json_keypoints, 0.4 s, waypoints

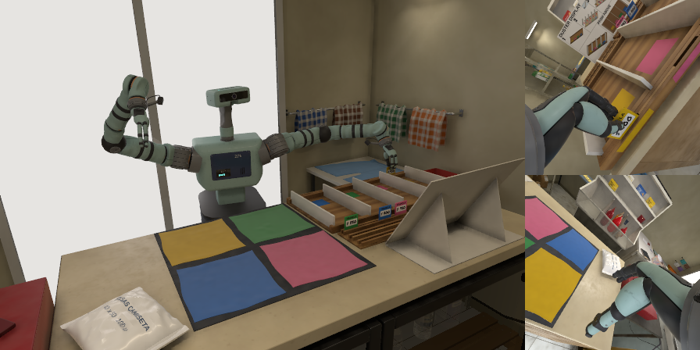R 441 -331 348, 0 0 -100, 100 0 0, 81, tips 13 -10 103, 18 89 104, 3 90 105. L 201 776 56, 4 7 -100, -100 -6 -4, 0, tips 13 -31 104, 17 -45 105, 4 -43 106. Base. Camera 1677 -218 589, -93 21 -31, 24 97 -5
{"right": {"points": [441.0, -331.3, 468.1, 390.8, -331.1, 348.1, 491.4, -331.1, 348.1], "thumb": [12.6, -10.4, 103.3], "index": [17.8, 89.0, 104.3], "middle": [3.4, 89.6, 105.3]}, "left": {"points": [196.5, 767.3, 175.7, 191.2, 775.2, 55.6, 211.5, 776.4, 56.5], "thumb": [12.8, -31.3, 104.3], "index": [17.4, -45.3, 105.3], "middle": [3.6, -43.3, 106.0]}, "base": [0.0, 0.0, 0.000]}

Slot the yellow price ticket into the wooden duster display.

{"right": {"points": [441.0, -331.7, 468.0, 390.8, -331.3, 348.0, 491.4, -331.3, 348.1]}, "left": {"points": [196.6, 767.2, 173.2, 191.5, 775.2, 53.1, 211.4, 776.4, 54.0], "thumb": [12.7, -31.4, 104.3], "middle": [3.6, -43.3, 105.9]}}
